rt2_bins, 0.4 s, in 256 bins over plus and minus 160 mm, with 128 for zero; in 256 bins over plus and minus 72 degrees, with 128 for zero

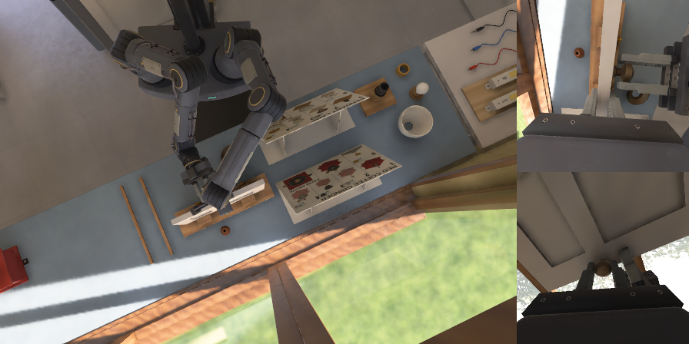R 593 42 242, 93 37 0, -35 87 34, 30. L 607 97 242, 0 -2 -100, -93 -36 0, 19. Base. Camera 689 228 1520, -14 0 -99, 5 100 0

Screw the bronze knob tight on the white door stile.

0 128 128 128 184 148 134 255 128 128 128 128 128 128 254 128 128 128
